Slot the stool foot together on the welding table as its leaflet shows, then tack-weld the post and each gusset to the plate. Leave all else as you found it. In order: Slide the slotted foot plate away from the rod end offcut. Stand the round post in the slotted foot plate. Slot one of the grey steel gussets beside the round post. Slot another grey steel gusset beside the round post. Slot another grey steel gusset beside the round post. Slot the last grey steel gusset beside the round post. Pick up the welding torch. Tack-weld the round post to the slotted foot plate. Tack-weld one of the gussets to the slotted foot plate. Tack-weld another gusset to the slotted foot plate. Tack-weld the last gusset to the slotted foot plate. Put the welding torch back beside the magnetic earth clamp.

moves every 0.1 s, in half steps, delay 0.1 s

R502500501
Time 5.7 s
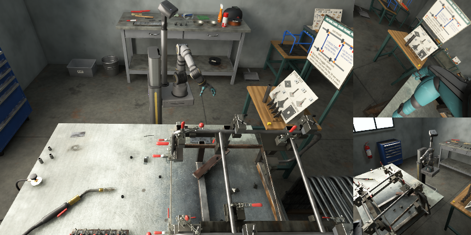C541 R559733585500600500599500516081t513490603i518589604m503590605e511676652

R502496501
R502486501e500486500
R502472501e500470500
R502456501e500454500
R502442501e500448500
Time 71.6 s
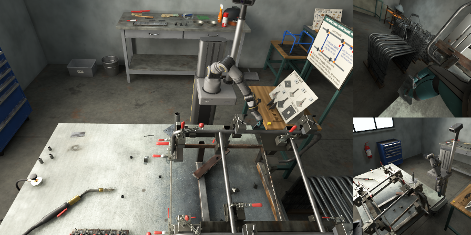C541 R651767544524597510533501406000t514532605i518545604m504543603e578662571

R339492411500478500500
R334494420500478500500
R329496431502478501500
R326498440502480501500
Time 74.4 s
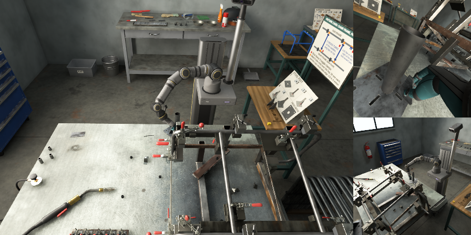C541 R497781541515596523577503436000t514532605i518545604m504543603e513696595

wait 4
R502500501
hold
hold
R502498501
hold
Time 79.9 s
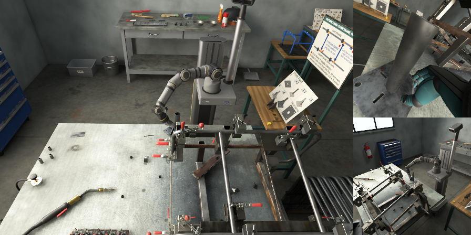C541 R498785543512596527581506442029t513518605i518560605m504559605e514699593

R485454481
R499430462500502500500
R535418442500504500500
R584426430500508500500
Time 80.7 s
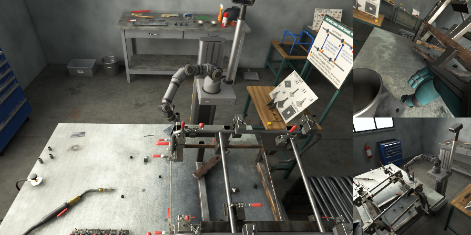C541 R514770529513596526578506438029t513518605i518560605m504559605e518685590

R668484445499512498500
R671484454499514498500
R672486463498514499500
R674486472498514499500
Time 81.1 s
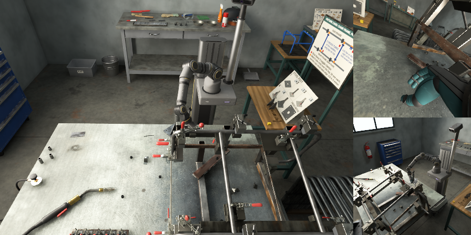C541 R541767519515596525574506433029t513518605i518560605m504559605e525677586

R676486479498514499500
R676486487498516499500
R677486496498516499500
R676488506498518499500
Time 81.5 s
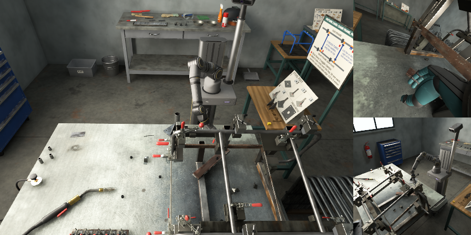C541 R570765514517596523568505427029t513518605i518560605m504559605e534670581

R676488514498518499500
R675488522496518499500
R673488530496518499500
R670490539498518499500
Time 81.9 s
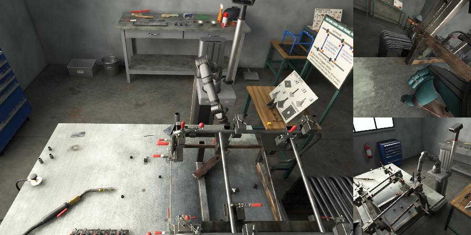C541 R599763516519596520560505420029t513518605i518560605m504559605e546664577

R669492550498520499500
R666492559498520499500
R664494567498520499500
R659494576498520499500
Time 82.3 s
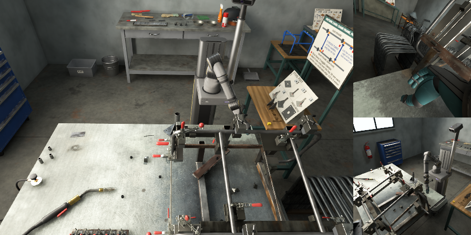C541 R627762523521596517551504414029t513518605i518560605m504559605e564659574

R654496585496522499500
R649496596496522501500e641486558
R644498605496522501500
R637500613498520501500
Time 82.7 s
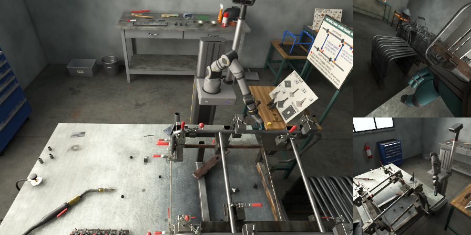C541 R653762535523596513540503408029t513518605i518560605m504559605e588656580

R630502621498520499500
R623504632498520499500
R614506640498520499500
R604508647499520502500
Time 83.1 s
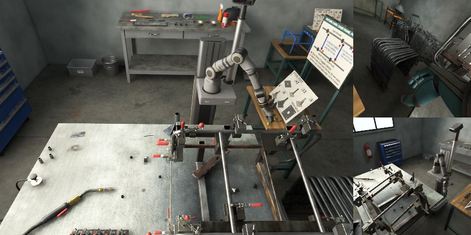C541 R675762554524597509529501404029t513518605i518560605m504559605e605657590

R594508650499518502500
R584508655499518502500
R574510661500516500500
R565510664498516499500
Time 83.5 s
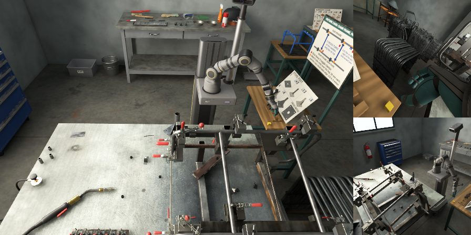C541 R692763578524597506518501402029t513518605i518560605m504559605e617663597

R555512668498516499500
R550514666498516499500
R547518661500514500500
R541524632500512500500
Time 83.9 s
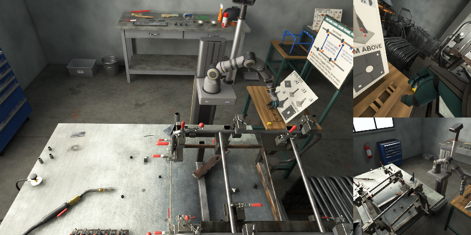C541 R703766605524597502509500400029t513518605i518560605m504559605e628672608

R534528586
R524526543
R514518515
hold
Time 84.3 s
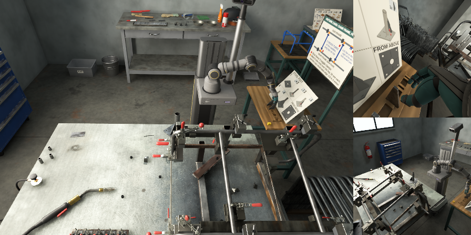C541 R709770622524597501504500400029t513518605i518560605m504559605e635683618

hold
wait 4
R497498497
R497498495
hold
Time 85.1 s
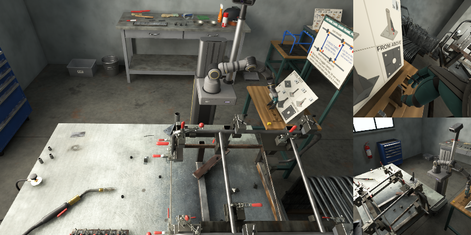C541 R710771623524597501504500400029t513518605i518560605m504559605e635685619

hold
hold
hold
R502508499t500507500i500494500m499496501
R506518500
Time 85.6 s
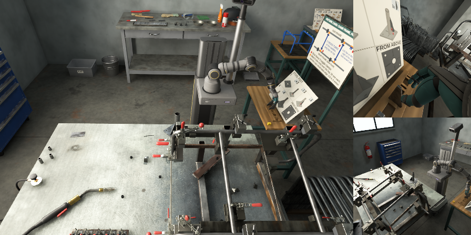C541 R710771623524597501504500400028t513519605i518560605m504559605e635685618

R511530499m500495500
R511538499t500505499i499497499m500498499
R507546498t500501500i500499500m500498500
R502548499m500499500
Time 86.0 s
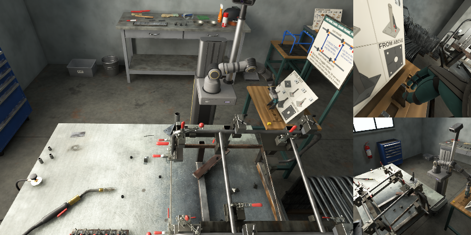C541 R712775623524597501504500400017t513525605i518554605m504554605e636689619

R501538498t500499500
R499526498
R498514499
hold
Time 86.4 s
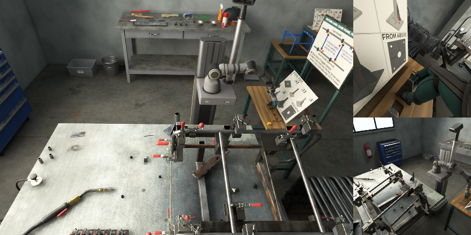C541 R712783623524597501504500400016t513525605i518554605m503554605e638694621

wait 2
R499498498
hold
Rt500508499i500493498m500493497
hold
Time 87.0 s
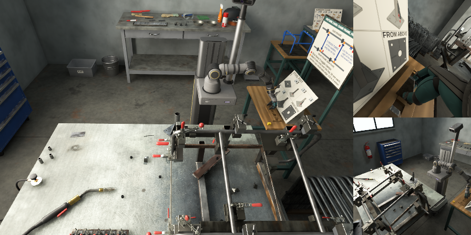C541 R712783623524597501504500400016t513525604i518554605m503554605e638695621

Rt500508499m500493498
Rt501508499i499495499m500494498
Rt501508499m500494499
Rt501509498m500494498
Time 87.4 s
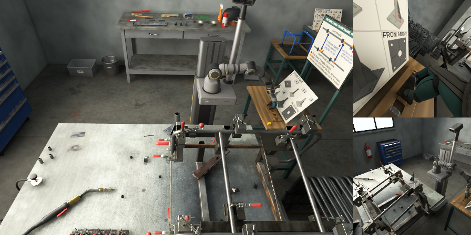C541 R712783623524597501504500400002t513532604i518547604m503546603e638695621

Rt501511497i500496499m501494497
Rt501514495i500495499m501492496
Rt501515495i501494499
Rt501516494i500493498
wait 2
R499492498
R496484499
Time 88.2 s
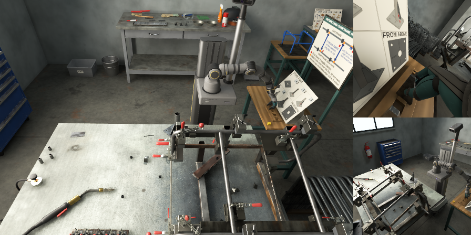C541 R712783623524597501504500400000t513533605i519546605m504545603e638695621

R484474499
R465464500
R421460491500504500500
R382462476500508500500e463394470
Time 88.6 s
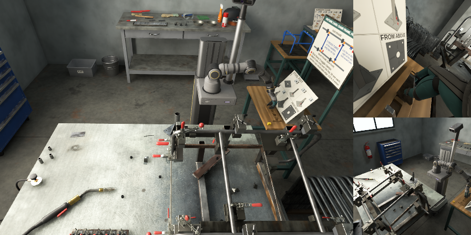C541 R710780623524597501504500400000t513533605i519546605m504545603e637691619

R364470439500516500500e455394461
R369476401500526500500
R380482371501534502500
R391484358501538502500
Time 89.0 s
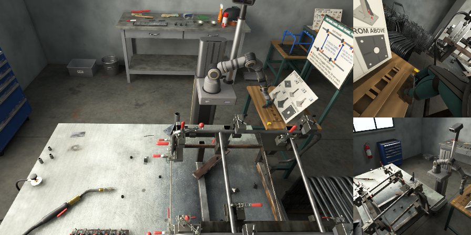C541 R689774613525597499495500400000t513533605i519546605m504545603e628671611

R392486354501540502500
R389486357500540500500
R381486363500542500500t501508496i498492496
R372486373500544500500t500509496i498492497
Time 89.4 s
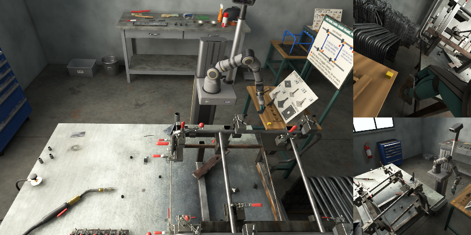C541 R674772593524597495476501403000t513533605i519546605m504545603e622665604

R365488381500546500500t500510496
R359488388500546500500t500516493i499492496m500493495
R354488397500546500500m500493495
R349488406500548500500t499517493i500492496
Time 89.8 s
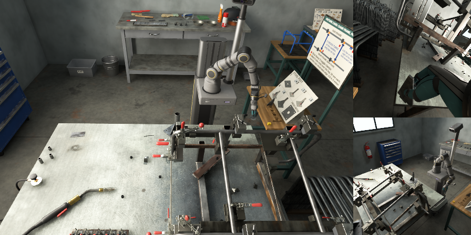C541 R652771572523597489453501412000t513531605i517545604m504543602e613658598

R344490417500550500500
R338490427500554500500
R333492436500556500500
R330492448500556500500
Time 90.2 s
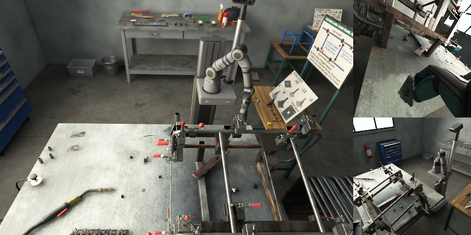C541 R627769558520597483430502428000t513532604i517545604m503542602e603653594

R327492457500558500500
R324494467500560500500
R322494479500564500500e457490491
R323496490500566500500e457494489
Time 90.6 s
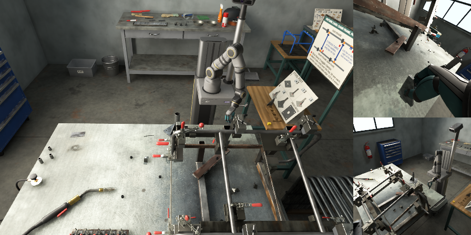C541 R599768550514597478411502454000t513532604i517545604m503542602e594649592

R325498499500568500500
R324500507500570500500
R324502515500572500500
R323504523498574501500
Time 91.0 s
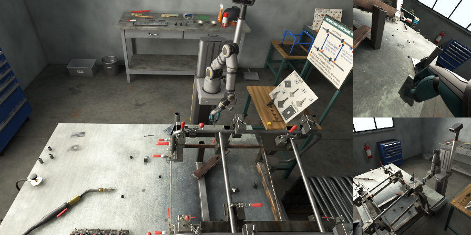C541 R570768549505597475400503491000t513532604i517545604m503543602e586648590

R325506532498574501500
R328508537499574502500
R330510542500572500500
R338518543500568500500
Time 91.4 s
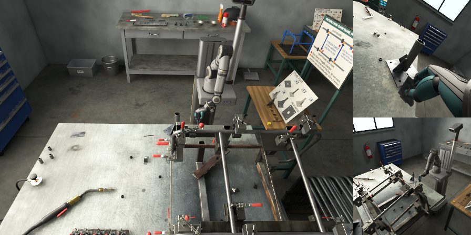C541 R541769553494596474405503532000t513532604i517545604m503543602e578650585

R364536527498554499500
R395554508499536502500
R435556495499520502500
R463544491
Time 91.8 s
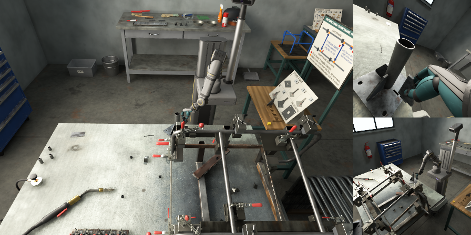C541 R517774559487596477421504561000t513532604i517545604m503543602e567656577

R486528491
hold
R499506498
R499502498
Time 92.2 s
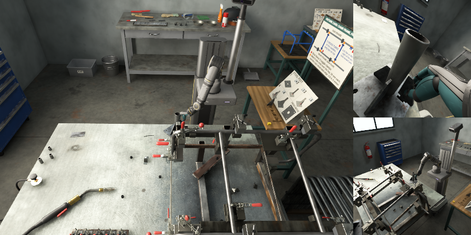C541 R513780558485596477424503564000t513532604i517545604m503543602e565663571

hold
hold
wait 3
R501500502
hold
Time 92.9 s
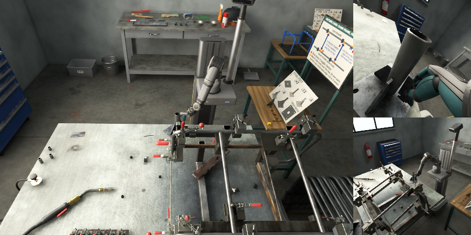C541 R512780557485596477423503564000t513532604i517545604m503543602e565663571

hold
hold
hold
R498506499496488505500
R496510499493478508500e560526476
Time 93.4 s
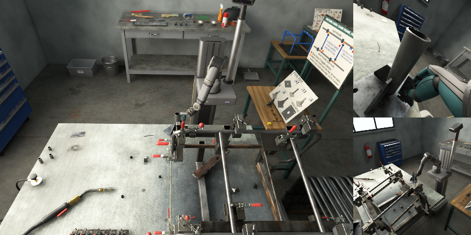C541 R513781558485596477423503564000t513532604i517545604m503543602e565663571

R498510499494478506500e559526478
Re540516487
hold
hold
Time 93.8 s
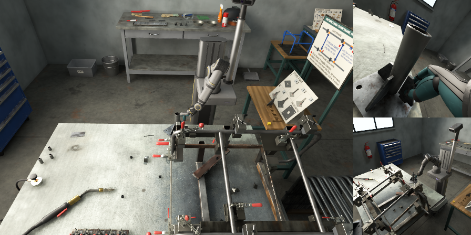C541 R512782557484595473417502556000t513532604i517545604m503543602e573666568

R500500500
hold
hold
R498498499499500502500
hold
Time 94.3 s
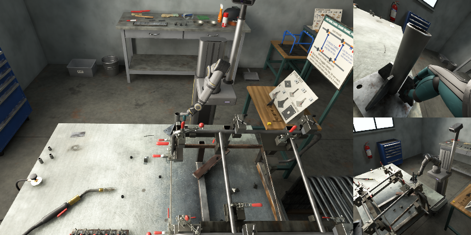C541 R512782557484595473417502555000t513532604i517545604m503543602e574667567

hold
R498500499
hold
hold
hold
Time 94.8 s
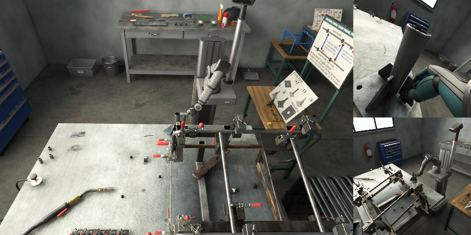C541 R512782557484595472417502555000t513532604i517545604m503543602e574667567

R501500498
R499502498498500499500
R499504498
R499504498
R501506498
R500508500
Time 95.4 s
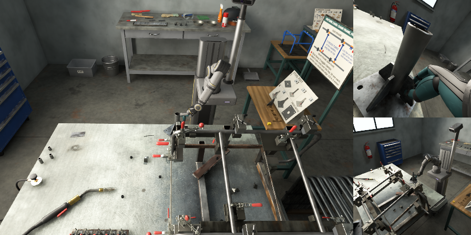C541 R512783557484594472417502556000t513532604i517545604m503543602e574668567

R500510500
R500510500
R500508500
hold
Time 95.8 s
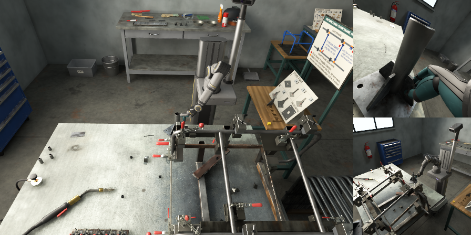C541 R512784557484594471417502555000t513532604i517545604m503543602e575669566

hold
hold
Rt501512496i500494498m500495497
Rt500504499i500498499m500498499
Rt500499500i500501500m500501500
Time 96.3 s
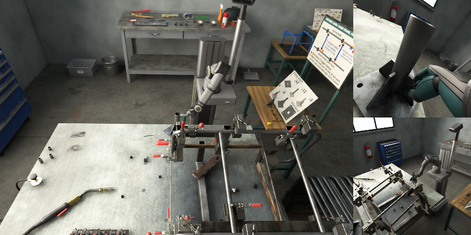C541 R512785557484594471417502555000t513531604i517545604m503542601e575670565

Rt500499500i500501500m500502500
Rt500498500i500502500m500502500
Rt500498500i500503500m500503500
Rt500494499i500507500m500506501
Rt500490500i500511501m500512503
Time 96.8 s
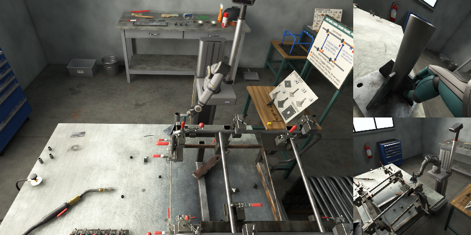C541 R512785557484594472417502555005t513529605i517547604m503545602e575670565

Rm500512503
Ri501507501
Rm500505501
hold
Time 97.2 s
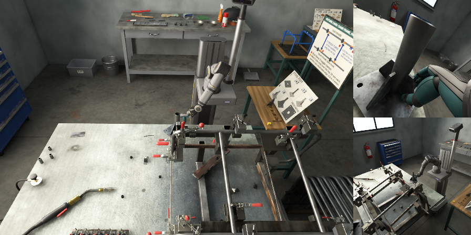C541 R512785557484594472417502555025t513520605i517558605m503557605e575670565

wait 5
R498498499
R502492501
R512468510
R529440515502498501500
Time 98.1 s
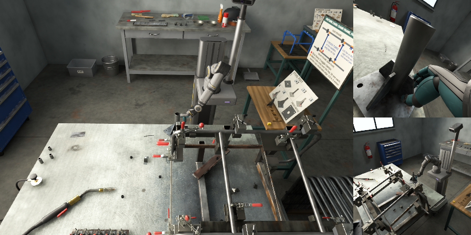C541 R512784557484594472417502555028t513519605i518559605m503559605e575668566

R561422493511486505500
R589420460520474508500
R614438422529462513500
R628458395533456516500
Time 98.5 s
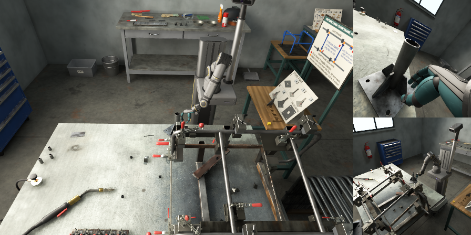C541 R522773555483596476412496548028t513519605i518559605m503559605e576658574

R640474386534450519500
R648482391532450518500
R657486404526450518500
R664488416521450519500
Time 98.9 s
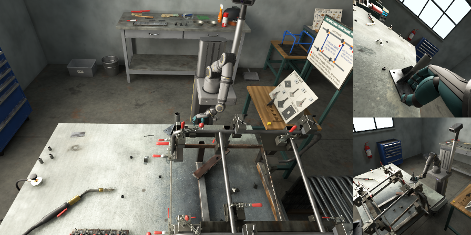C541 R544768537478597489404480520028t513519605i518559605m503559605e583658576

R670488431516450517500
R674490444514452517500
R677490460510452516500e574532510
R680492473506454514500e577532515
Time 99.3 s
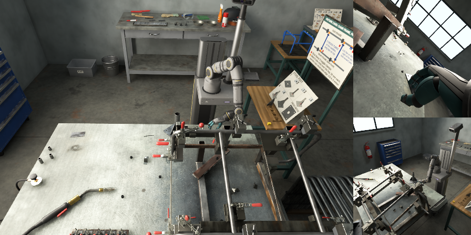C541 R575766525470595491406469488028t513519605i518559605m503559605e596664575

R681494489505454512500
R680494501503454509500
R677494516502454507500
R675494529501456504500
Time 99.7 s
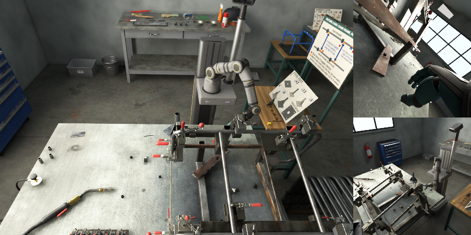C541 R602765523467593486413464466028t513519605i518559605m503559605e605668577

R673496543499456502500
R672498553498456501500
R666498565498456499500
R661498576499456496500e554522554
